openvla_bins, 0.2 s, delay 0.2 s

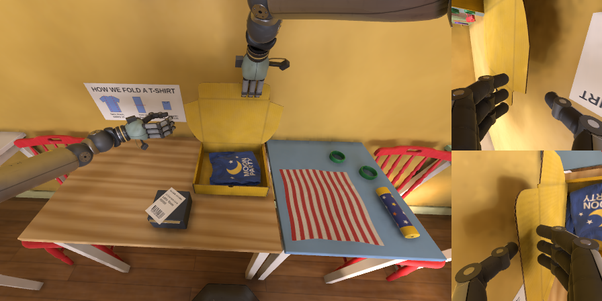R 86 -225 607, 0 24 97, -4 97 -24, 25, tips 0 -21 144, 23 22 146, 0 22 146, -23 22 146. L -230 -122 674, 85 -39 37, -53 -61 59, 50, tips 0 34 145, 23 -33 146, 0 -33 147, -23 -33 146. Base. Head 2 46. Camera 633, 0 -69 -72

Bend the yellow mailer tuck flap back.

128 128 128 128 128 128 55 128 128 128 128 128 128 128 128 128 128 128 128 128 128 128 128 128 128 101 128 128 128 128 128 128 128 128 128 128 128 128 128 128 128 128 128
